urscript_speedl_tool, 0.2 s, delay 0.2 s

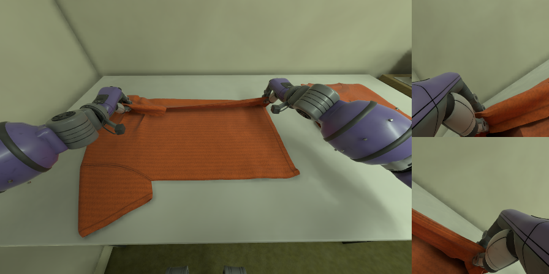R 239 313 477, -4 86 52, -8 -52 85, 0, tips 15 41 124, 22 50 125, 5 49 126, -12 47 122. L -286 304 424, -1 76 65, 1 65 -76, 0, tips 13 -37 125, 21 -49 125, 3 -48 126, -13 -47 121. Base. Head 0 49. Camera 1164, 0 75 66, 100 0 0

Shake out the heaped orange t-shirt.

speedl(in_tool([0.000, 0.000, 0.000, 0.00, 0.00, 0.00]), a=5) # right
rq_move(255) # right
set_thumb([0.000, 0.000, 0.000]) # right
set_index([0.000, 0.000, 0.000]) # right
set_middle([0.000, 0.000, 0.000]) # right
set_ring([0.000, 0.000, 0.000]) # right
speedl(in_tool([-0.002, 0.002, -0.001, 0.00, 0.00, 0.00]), a=5) # left
rq_move(255) # left
set_thumb([0.000, 0.000, 0.000]) # left
set_index([0.000, 0.000, 0.000]) # left
set_middle([0.000, 0.000, 0.000]) # left
set_ring([0.000, 0.000, 0.000]) # left
set_base([0.000, 0.000, 0.00])
set_head([0.00, 0.00])
